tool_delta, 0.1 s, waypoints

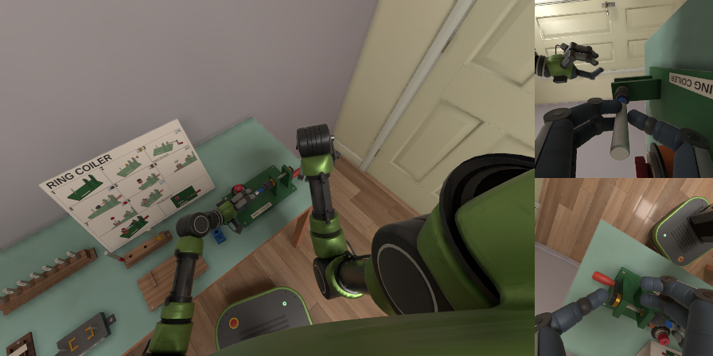R 133 637 440, 0 100 0, -28 0 -96, 37, tips 0 -27 129, 12 27 131, -12 27 131. L -42 700 380, 80 0 59, -11 98 14, 5, tips 0 12 129, 12 -11 130, -12 -9 130. Base. Camera 792, 0 84 54, 100 0 0

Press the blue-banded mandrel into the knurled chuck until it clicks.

R500500500500500500499t500501500i500500500m500500500 L500500500501500500504t500502500i500497500m500497500 B500500500
